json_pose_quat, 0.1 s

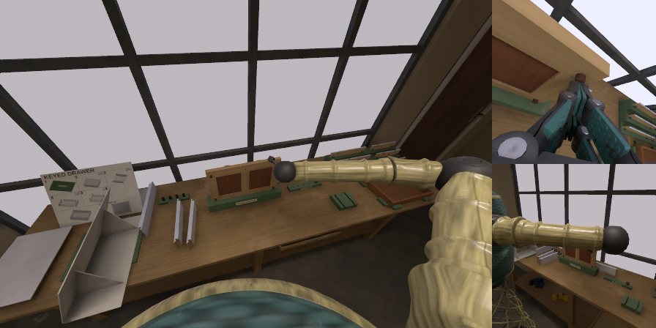R 753 -236 1086, 75 -18 -64, 15 -89 43, 0. Base. Head -5 41. Camera 133 -8 1673, 75 -6 -65, -8 -100 0
{"arm": {"position": [0.753, -0.236, 1.086], "rotation": [0.170, 0.892, 0.158, 0.388], "gripper": 0.000}, "base": [0.000, 0.000, 0.000], "head": [-0.079, 0.714]}

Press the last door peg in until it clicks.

{"arm": {"position": [0.748, -0.238, 1.085], "rotation": [0.171, 0.891, 0.158, 0.389]}, "base": [0.000, 0.000, 0.001], "head": [-0.082, 0.715]}
